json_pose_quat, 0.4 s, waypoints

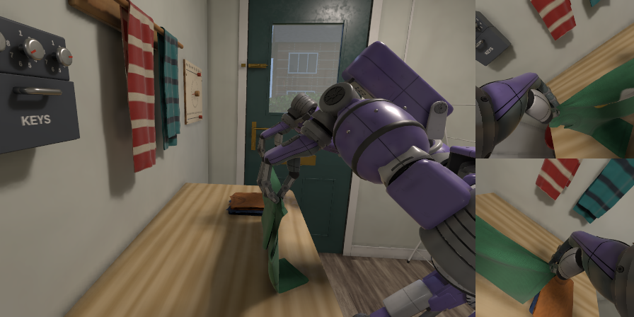R 498 -183 256, 4 0 -100, 100 0 4, 0, tips 17 48 121, 21 55 125, 5 54 125, -12 50 122. L 497 185 257, 5 0 -100, -100 0 -5, 0, tips 14 -42 122, 19 -57 125, 4 -57 124, -13 -52 122. Base. Camera 549 709 449, 7 -97 -21, -100 -7 2
{"right": {"position": [0.498, -0.183, 0.256], "rotation": [0.015, 0.706, 0.708, 0.015], "gripper": 0.000, "thumb": [0.017, 0.048, 0.121], "index": [0.021, 0.055, 0.125], "middle": [0.005, 0.054, 0.125], "ring": [-0.012, 0.050, 0.122]}, "left": {"position": [0.497, 0.185, 0.257], "rotation": [0.016, -0.708, 0.706, -0.016], "gripper": 0.000, "thumb": [0.014, -0.042, 0.122], "index": [0.019, -0.057, 0.125], "middle": [0.004, -0.057, 0.124], "ring": [-0.013, -0.052, 0.122]}, "base": [0.000, 0.000, 0.000]}

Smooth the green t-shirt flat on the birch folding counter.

{"right": {"position": [0.486, -0.181, 0.269], "rotation": [0.015, 0.706, 0.708, 0.014], "thumb": [0.019, 0.066, 0.111], "index": [0.019, 0.040, 0.118], "middle": [0.005, 0.047, 0.121]}, "left": {"position": [0.488, 0.184, 0.269], "rotation": [0.012, -0.704, 0.710, -0.014], "thumb": [0.019, -0.065, 0.111], "index": [0.020, -0.041, 0.118], "middle": [0.005, -0.050, 0.121]}}
